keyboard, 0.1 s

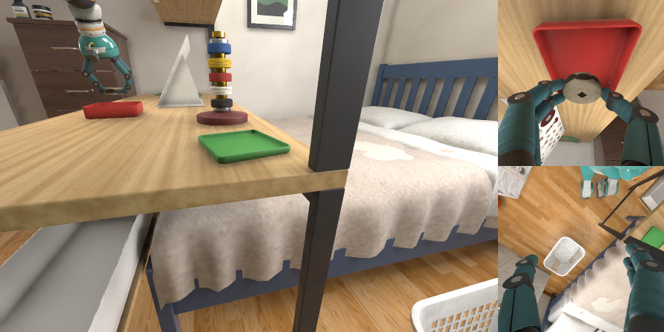R 270 -257 20, 0 100 0, -83 0 56, 126, tips 0 -75 146, 12 74 147, -12 74 147. L -423 22 688, -10 91 40, -97 0 -25, 50, tips 0 37 145, 12 -30 146, -12 -31 146. Base. Head 34 23. Camera 107, 0 39 92, 100 0 0

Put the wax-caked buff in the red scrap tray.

L> w1 q1 x15
